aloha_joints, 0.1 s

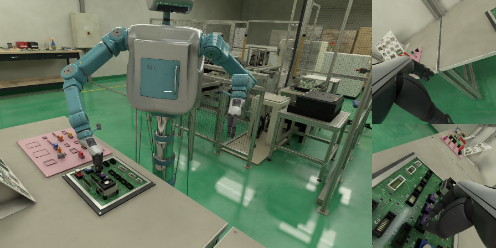R joints 42 42 -79 79 78 -24 -30, 433 -175 38, 2 4 -100, 56 82 5, 1, tips 15 35 124, 16 56 126, 7 45 63. L joints -44 37 33 144 41 -67 14, 257 376 229, 0 0 -100, -100 0 0, 96, tips 15 12 123, 21 -106 124, 4 -106 125. Torso joints 505. Base. Camera 1206 347 622, -91 -16 -38, -20 98 6
[-0.776, 0.647, 0.576, 2.507, 0.716, -1.173, 0.249, 1.00, 0.015, 0.012, 0.123, 0.021, -0.106, 0.124, 0.004, -0.106, 0.125, 0.726, 0.725, -1.377, 1.375, 1.360, -0.423, -0.525, 0.01, 0.015, 0.035, 0.124, 0.016, 0.056, 0.126, 0.007, 0.045, 0.063, 0.505, 0.000, 0.000, 0.000]

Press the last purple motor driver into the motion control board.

[-0.776, 0.647, 0.576, 2.507, 0.717, -1.173, 0.249, 1.00, 0.015, 0.012, 0.123, 0.021, -0.106, 0.124, 0.004, -0.106, 0.125, 0.724, 0.726, -1.376, 1.377, 1.356, -0.423, -0.521, 0.00, 0.016, 0.049, 0.120, 0.018, 0.043, 0.121, 0.007, 0.045, 0.063, 0.505, 0.000, 0.000, 0.000]
